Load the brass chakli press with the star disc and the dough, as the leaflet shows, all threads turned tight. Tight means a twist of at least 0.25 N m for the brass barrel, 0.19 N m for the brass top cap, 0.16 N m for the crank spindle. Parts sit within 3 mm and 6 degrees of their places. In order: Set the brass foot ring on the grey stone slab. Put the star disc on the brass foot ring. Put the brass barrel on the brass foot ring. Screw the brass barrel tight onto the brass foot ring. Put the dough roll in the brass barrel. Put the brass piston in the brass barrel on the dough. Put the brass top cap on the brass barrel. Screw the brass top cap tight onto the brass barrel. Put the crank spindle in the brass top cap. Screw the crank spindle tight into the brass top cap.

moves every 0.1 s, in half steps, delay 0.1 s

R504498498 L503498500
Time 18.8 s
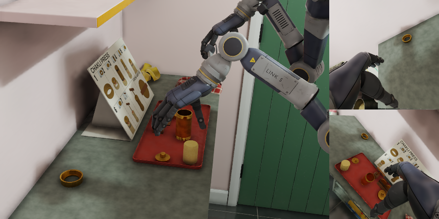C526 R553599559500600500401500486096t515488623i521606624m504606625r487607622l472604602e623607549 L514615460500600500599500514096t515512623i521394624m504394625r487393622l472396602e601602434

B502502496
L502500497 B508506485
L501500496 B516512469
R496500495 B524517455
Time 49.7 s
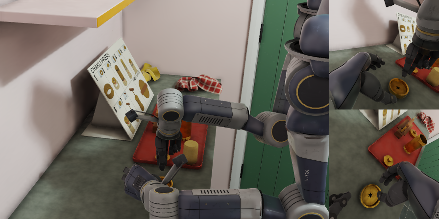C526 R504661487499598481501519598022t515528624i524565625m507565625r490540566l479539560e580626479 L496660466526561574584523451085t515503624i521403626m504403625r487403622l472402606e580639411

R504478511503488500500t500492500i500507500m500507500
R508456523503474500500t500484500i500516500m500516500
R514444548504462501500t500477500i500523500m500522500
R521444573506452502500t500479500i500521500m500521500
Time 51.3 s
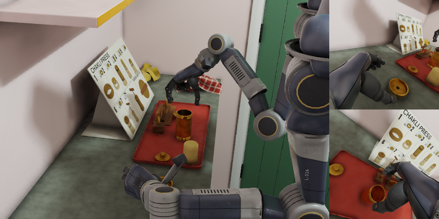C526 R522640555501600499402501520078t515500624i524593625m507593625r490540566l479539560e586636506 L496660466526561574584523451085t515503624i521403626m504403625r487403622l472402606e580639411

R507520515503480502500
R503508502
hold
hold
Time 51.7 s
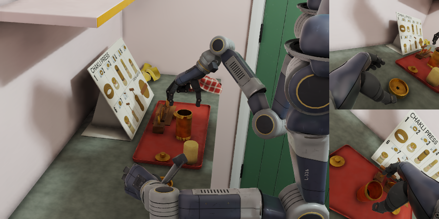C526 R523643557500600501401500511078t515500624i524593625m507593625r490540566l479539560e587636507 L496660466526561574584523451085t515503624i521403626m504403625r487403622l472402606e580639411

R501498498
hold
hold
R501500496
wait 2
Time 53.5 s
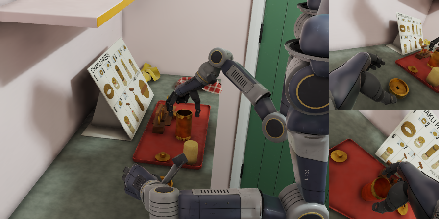C526 R523653556500600500401500512078t515500624i524593625m507593625r490540566l479539560e595638507 L496660466526561574584523451085t515503624i521403626m504403625r487403622l472402606e580639411

Rt500509500i500491500m500491500
Rt500512500i500488500m500488500
Rt500512500i500488500m500488500
Rt500506500i500499500m500498500
Rt501508500i500496500m500496500r500500499l500500499
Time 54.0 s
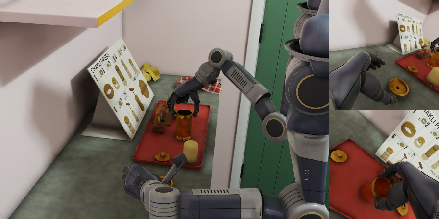C526 R523653556500600500401500512056t515511624i524582625m507582625r490540566l479539560e595638507 L496660466526561574584523451085t515503624i521403626m504403625r487403622l472402606e580639411

Rt501519497i499491499m500492498r500500497l501500497
Rt502531494i499484498m499485497
Rt502532492i499484497m499485496r500500497l501501497
R503492500t503534491i499480496m499482495r500500497l501500497
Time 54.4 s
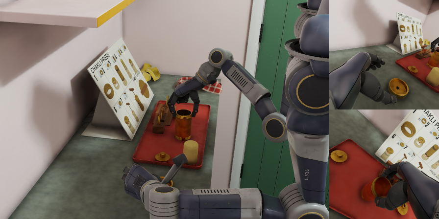C526 R523653556500600500401500512050t515515624i524580625m506580625r490540564l479539557e595638507 L496660466526561574584523451085t515503624i521403626m504403625r487403622l472402606e580639411

R503480500t503532492i498481497m500483496r500500497l500500498
R500468500t503530492i498482497m500484496r500500497l500500498
R501462498t502527494i498485498m500486497r500500497l500500498
R501462498t502523496i499487499m500489498l500501498
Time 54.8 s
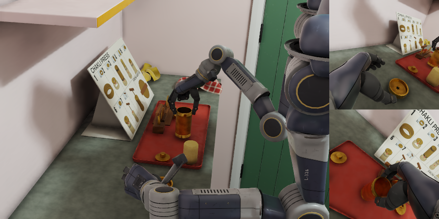C526 R523650556500600500401500512049t515515625i524579625m506579625r491540560l479539554e592637507 L496660466526561574584523451085t515503624i521403626m504403625r487403622l472402606e580639411

R503466500t502519497i499489499m500490498r500501498l500501498
R503476500t501517497i499490499m500492498
Rt501515498i499491499l500501499
Rt501514498i499492499m500493499r499501499l500501499
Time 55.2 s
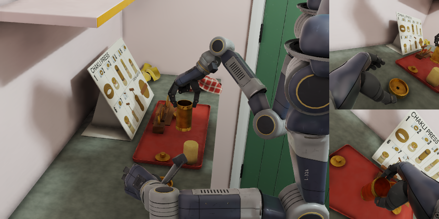C526 R523643556500600500401500512050t515514624i524579626m506579625r491540558l479540552e588636508 L496660466526561574584523451085t515503624i521403626m504403625r487403622l472402606e580639411

Rt501517497i499491498m500492498
Rt501520497i499489499m500491498r499501499l500501499
R499486494500490500500t501522496i499489498m500490497r500502499
R498466486500474500500t502523496i499488499m500489498
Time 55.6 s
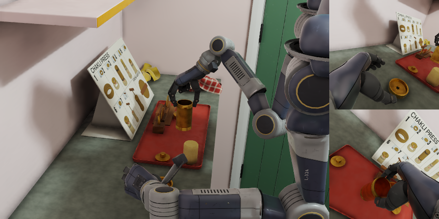C526 R523643556500600500401500512050t515514624i524579625m506579625r490541557l478542551e587636508 L496660466526561574584523451085t515503624i521403626m504403625r487403622l472402606e580639411

R492452467499452502500
R485450439499428502500
R485458429500428500500t502522496i499488498e447476511
R487472443500446500500e477488521
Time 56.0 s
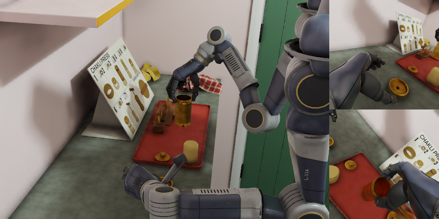C526 R520634547500600500405500470050t515514624i524579626m506578626r490543556l478542551e575631511 L496660466526561574584523451085t515503624i521403626m504403625r487403622l472402606e580639411

R490484453500458500500t501521496i499489498m500490497e513504547
R494490458500464500500t501520497e526508559
R494492458497466500500i499490499m500491498e520502554
R488490442497454500500e508494553
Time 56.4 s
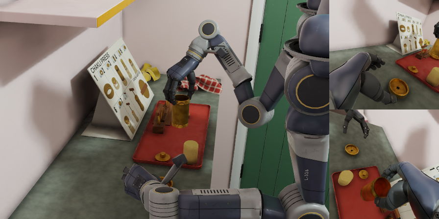C526 R518631538500600501417501444050t515514624i524579625m507578625r490543556l478542551e578632519 L496660466526561574584523451085t515503624i521403626m504403625r487403622l472402606e580639411

R480490416497432500500e491484556
R476494398500418500500e475476551
R475498389500416500500e464468546
R475504389499414502500e452458544
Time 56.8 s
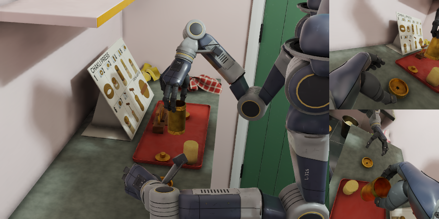C526 R514629522500600500452500412050t515514624i524579626m507578625r490543556l478542551e577629531 L496660466526561574584523451085t515503624i521403626m504403625r487403622l472402606e580639411

R476510391499414502500e442446542
R475518392497414500500e430432531
R477526393497410500500e416418513
R478538405499412502500e414416489
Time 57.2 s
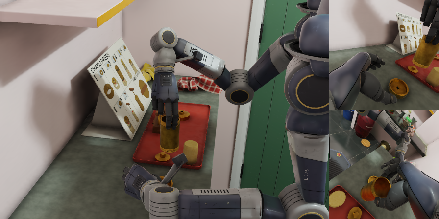C526 R507633495501600500523500403050t515514624i524579626m507578626r490543556l478542551e559613540 L496660466526561574584523451085t515503624i521403626m504403625r487403622l472402606e580639411

R480548419499418502500e423430453
R487550443498434503500e445456440
R495544469498458503500e473482455
R502530491499480502500t503520497e489496477
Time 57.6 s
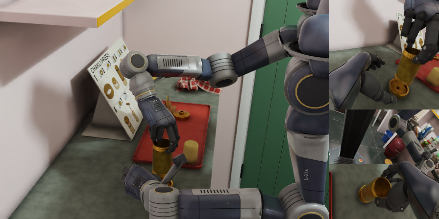C526 R503643481501600500568500427050t515514624i524579626m507578625r490543556l478542551e549603532 L496660466526561574584523451085t515503624i521403626m504403625r487403622l472402606e580639411

R503512500e496500492
hold
hold
hold
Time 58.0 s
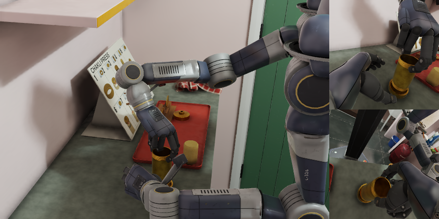C526 R503647480500600500575500433050t516514624i524579626m507578626r490543556l478542551e547603529 L496660466526561574584523451085t515503624i521403626m504403625r487403622l472402606e580639411

R503502500 L510514510
R504506498 L519528519
R506508499 L525536526
R503508500 L524536528500500500500
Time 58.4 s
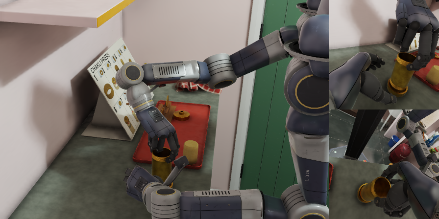C526 R503648480500600500574500433050t516514624i524579626m507578626r490543556l478542551e547603529 L498663468527561574584523451085t515503624i521403626m504403625r487403622l472402606e582639411

R503508500 L521530528
R503508500 L517522527
R503508500t500520497 L514516528
R502506501 L514512528
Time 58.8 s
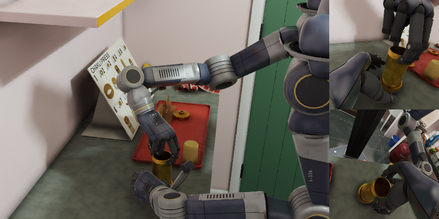C526 R503650480500600500574500433050t516514624i524579626m507578626r490543556l478542551e548604529 L502670474527561574584523451085t515503624i521403626m504403625r487403622l472402606e585638409

L513510527
R503502500 L509508524
L507504515
hold
